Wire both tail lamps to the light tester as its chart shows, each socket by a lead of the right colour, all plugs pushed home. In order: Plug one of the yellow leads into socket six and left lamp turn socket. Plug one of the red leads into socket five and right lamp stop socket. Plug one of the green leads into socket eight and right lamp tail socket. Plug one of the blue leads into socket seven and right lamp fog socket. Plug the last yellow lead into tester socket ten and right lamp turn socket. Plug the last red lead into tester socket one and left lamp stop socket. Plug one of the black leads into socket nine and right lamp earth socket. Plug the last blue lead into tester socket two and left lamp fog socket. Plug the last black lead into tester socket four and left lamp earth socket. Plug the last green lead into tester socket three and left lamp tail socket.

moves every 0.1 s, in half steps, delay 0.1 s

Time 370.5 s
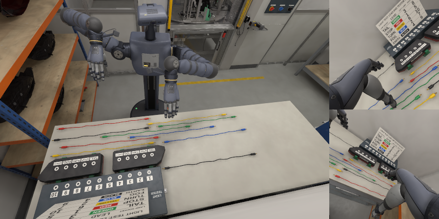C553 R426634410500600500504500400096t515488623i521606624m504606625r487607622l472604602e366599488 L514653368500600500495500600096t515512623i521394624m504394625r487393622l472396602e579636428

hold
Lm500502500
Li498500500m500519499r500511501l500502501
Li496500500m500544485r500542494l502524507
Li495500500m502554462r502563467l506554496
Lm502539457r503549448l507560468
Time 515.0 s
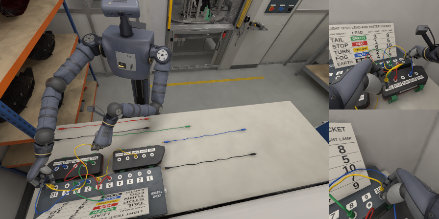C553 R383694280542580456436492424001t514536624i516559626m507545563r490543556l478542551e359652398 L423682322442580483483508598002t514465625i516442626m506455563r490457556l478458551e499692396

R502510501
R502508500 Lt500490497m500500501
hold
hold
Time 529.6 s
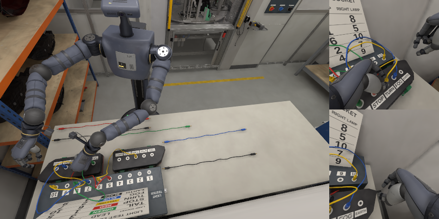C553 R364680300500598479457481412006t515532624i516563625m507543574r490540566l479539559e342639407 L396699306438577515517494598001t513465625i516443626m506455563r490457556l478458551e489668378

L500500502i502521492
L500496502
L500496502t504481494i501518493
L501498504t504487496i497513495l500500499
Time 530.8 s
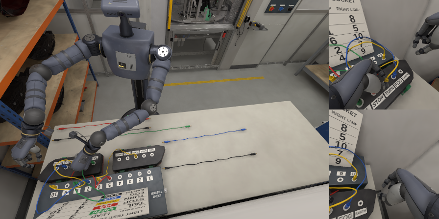C553 R364680300500598479457481412006t515532624i516563625m507543574r490540566l479539559e342639407 L396699306438577515517494598001t512465625i517443626m506454563r489457556l478458551e490668378

L498496500
L496498499t505478492
L495500497t505483495i503516494
L498504499t504487496i501512496
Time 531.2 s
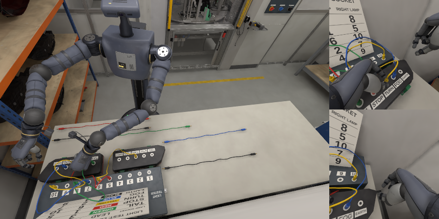C553 R364680300500598479457481412006t515532624i516563625m507543574r490540566l479539559e342639407 L396699306438577516517494598000t511464625i516443627m507454563r489457556l478458551e489668378

L498506500
Lm500501501
L500506500t504485496i502514496
Lt504483495i503516495
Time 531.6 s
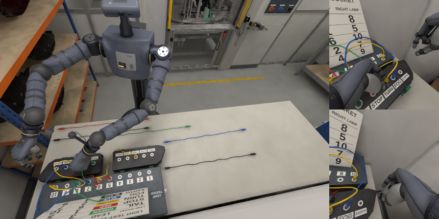C553 R364680301500598478457481412006t515532624i516563625m507543574r490540566l479539559e342639407 L396699306438577515517494598001t512465625i516443627m507455563r489457556l478458551e489668378

Lt504481494i503517493
Lt504478493i503520492m500500499
L502502501t504476492i503522491
L504496501
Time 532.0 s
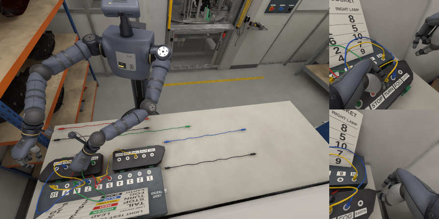C553 R364680300500598478457481412006t515532624i516563625m507543574r490540566l479539559e342639407 L396699306438577515517494598000t512465625i516444626m507455563r489457556l478458551e489668378

L506498501t505477492
L506500501t505483495i500517494
L506504501t506488497i498512496
L504506499m500500501
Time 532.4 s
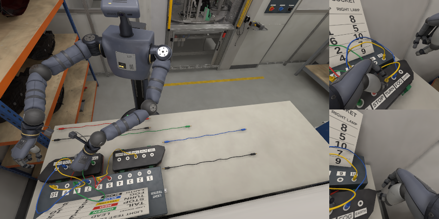C553 R364680300500598479457481412006t515532624i516563625m507543574r490540566l479539559e342639407 L397699306438577516517494598000t510463625i520444627m507455562r489457556l478458551e490668378

L502506500
L500504500
hold
Lt505484495i502515495
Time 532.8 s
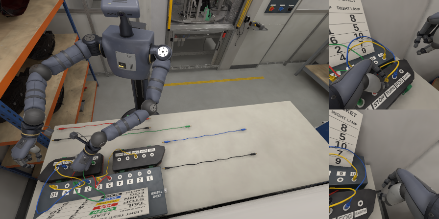C553 R364680300500598479457481412006t515532624i516563625m507543574r490540566l479539559e342639407 L397700306438577516517494598000t511464625i517443627m507455563r489457556l478458551e490669378

Lt505480494i503519493
L500506500t506471489i504528488m500500501r500500501
L498510500t507462482i505537480
L498514500t508460479i505540477
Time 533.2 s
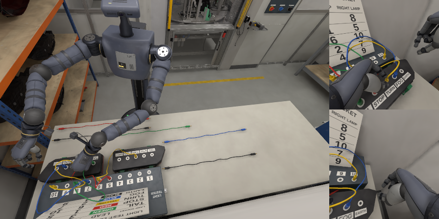C553 R364680300500598479457481412006t515532624i516563625m507543574r490540566l479539559e342639407 L397700306438577516517494598000t512463625i519443627m507455563r490457556l478458551e490669378

L500520500i507540477m500500499r500499499
L500526500
L500532498
L500534498
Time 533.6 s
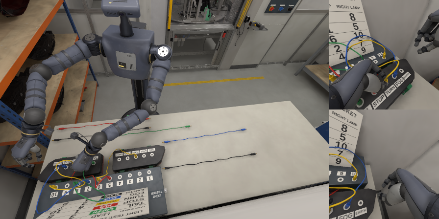C553 R364680301500598478457481412006t515532624i516563625m507543574r490540566l479539559e342639407 L397701306437576515517495598000t509462625i517444627m507455563r490457556l478458551e489669378

L502540500
L502544500e503506503
L502544500e504504501
L502542500e501506504
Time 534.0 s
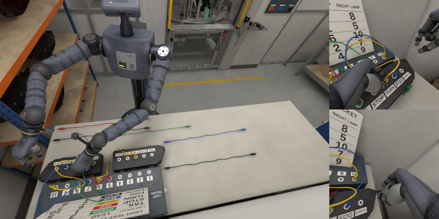C553 R364679301500598478457480412006t515532624i516563625m507543574r490540566l479539559e342639407 L396702306437576515518496598000t510462625i517443627m507455562r490457556l478458551e489669378

hold
hold
L502528501
L502522500501500498500
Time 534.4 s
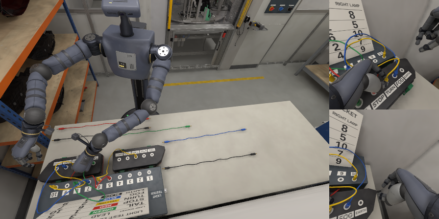C553 R364679301500598478457480412006t515532624i516563625m507543574r490540566l479539559e342639407 L396703306437576515518495598000t511462625i517443627m507455562r490457556l478458551e489668378

L502512500t507471487i505531484m500501503r500501502l500500501
L502500500500500500500t505491496i501511495m500502507r500501503l501502505
L500496500t505505499i499497498m499500508r500502508
L502492500t505507500i499496499m499500510r500502507l501502507
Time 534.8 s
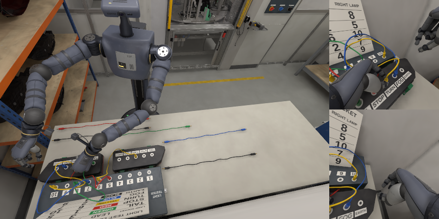C553 R364680300500598479457481412006t515532624i516563625m507543574r490540566l479539559e342639407 L396703306437576515518495598000t510463625i517442627m507456565r490458558l478459553e490669378

L506484501t505506500i499496499m500500508r500501506l500501505
L510478500m500500506r500501505
R504500499500498502500 L516468498t500501500r500501504
R508502500501496506500 L522458499500498498500t500499500
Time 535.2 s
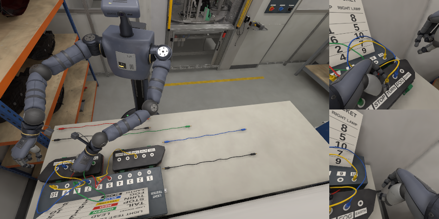C553 R364680301500598478457481412006t515532624i516563625m507543574r490540566l479539559e342639407 L398700306437576515518495598007t516469624i515438625m506456576r490460566l479461560e492668377

R519500502501492514500 L531460503501498494500t499499500i500501500m500500499r500500499
R530498503503486522500 L536468512502498489500m500500498
R538500506504482526500e513486487 L541474517501496485500
R542500505502480528500 L544480521502496483500
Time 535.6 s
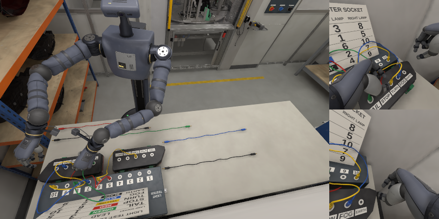C553 R367680301492598480465478409006t515532624i516563625m507543574r490540566l479539559e343639406 L404692306441579514516494599007t515469624i515438625m506456576r490460567l479461560e498667375

R536500504502484526500 L554482529503494479500e543486490
R530500503503486522500 L565482534504492472500
R526500504502488518500 L579482541505492468500
R521500503502490516500 L588482545506492464500
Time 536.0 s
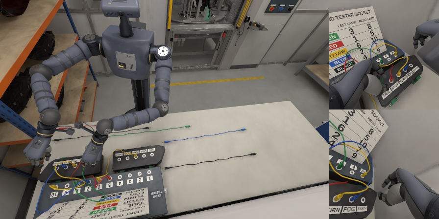C553 R375680301476595480482475405006t515532624i516563625m507543574r490540566l479539559e346636403 L417688312453588512509491599007t515469624i516438625m506456575r490460567l479461560e507665374

R519502504503490514500 L591482547506492462500
R519500502503492512500 L591482547506490462500
R519500502501492512500 L591484547506490462500
R519502504501492514500 L590484545506492462500e540470495
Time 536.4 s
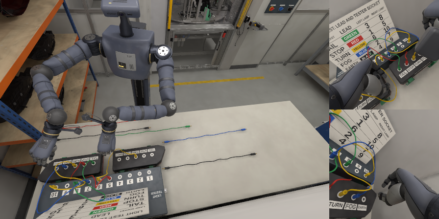C553 R379680302467592480491476403006t515532624i516563625m507543574r490540566l479539559e349635401 L438684322478597512498487599007t515469624i516438625m506456575r490460567l479461560e518661373

R517502504503492514500 L588484543506492464500
R517500502503492512500 L581484541504492466500e536464496
R513500501500494508500 L561490531504494474500e532460495
R508500500499496506500 L539494520504496483500e521462495
